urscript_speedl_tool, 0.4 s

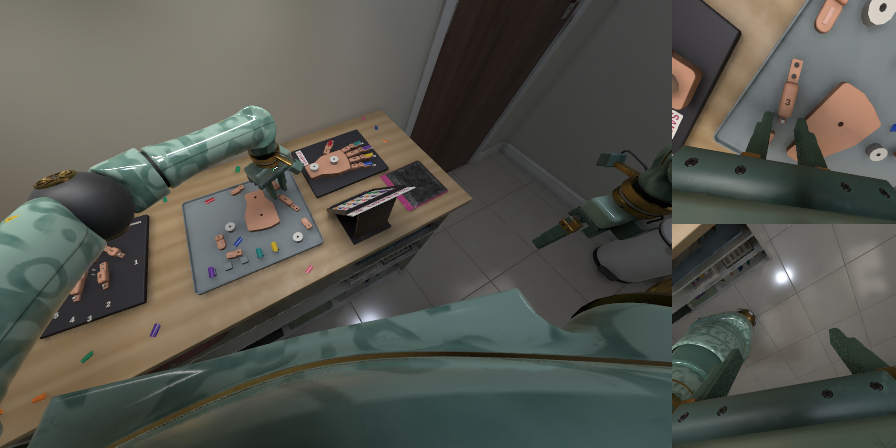R 476 415 206, 0 100 0, 98 0 21, 110. L -164 508 396, 0 100 0, -63 0 -78, 28. Base. Camera 548, 0 87 49, 100 0 0

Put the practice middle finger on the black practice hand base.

speedl(in_tool([0.000, 0.000, 0.000, 0.00, 0.00, 0.00]), a=5) # right
rq_move(0) # right
speedl(in_tool([0.001, -0.001, 0.030, 0.00, 0.00, -0.02]), a=5) # left
rq_move(189) # left
set_base([0.000, 0.000, 0.000])
